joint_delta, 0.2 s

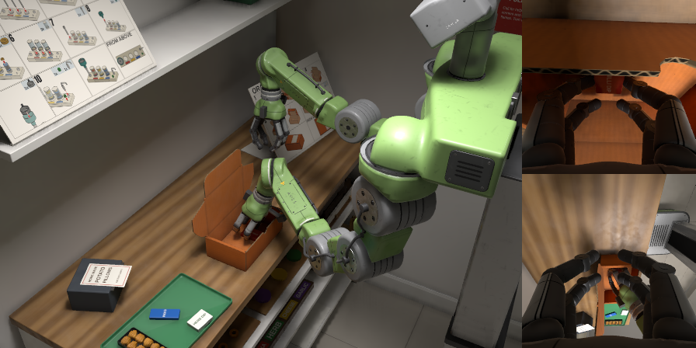R joints 12 21 71 20 73 -153 -124, 587 -275 1073, -4 14 -99, -100 1 4, 24, tips 19 -20 147, 18 20 147, -18 20 147, -18 -20 147. L joints -36 15 23 64 19 -101 -23, 563 -92 885, 37 -1 -93, 1 100 -1, 35, tips 18 25 146, 18 -26 146, -18 -18 145, -18 19 145. Torso joints 776. Base. Camera -94 1002 1961, 40 -72 -57, -87 -48 0

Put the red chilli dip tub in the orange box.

R500501499500500500500499t500500500i500500500m500500500r500500500 L500500498499498503500502t500502500i500498500m500499500r500501500 B500500500
